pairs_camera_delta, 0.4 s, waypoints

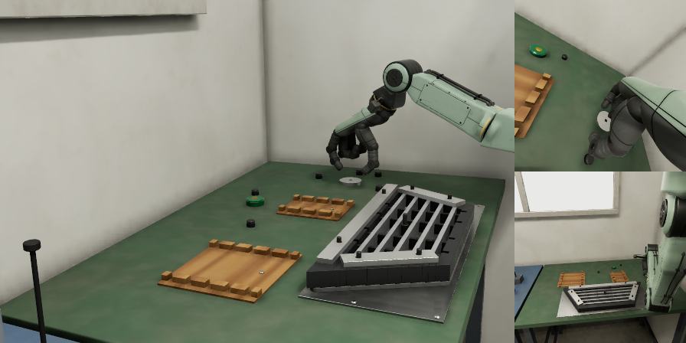R 233 -5 1456, 3 97 24, -71 -15 69, 38, tips 20 17 138, 20 96 140, 8 52 90, -13 48 79. Base. Camera 417, -4 -97 -25

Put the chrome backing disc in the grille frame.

position x=+5 y=+8 z=+55 rotation rx=+0.5 ry=+3.3 rz=+0.4 grip=+1 thumb thumb_x=-1 thumb_y=-1 thumb_z=+0 index index_x=+0 index_y=+0 index_z=+0 middle middle_x=+0 middle_y=+0 middle_z=-1 ring ring_x=+0 ring_y=+0 ring_z=-1 | base forward=+0 left=+0 turn_left=+0.0
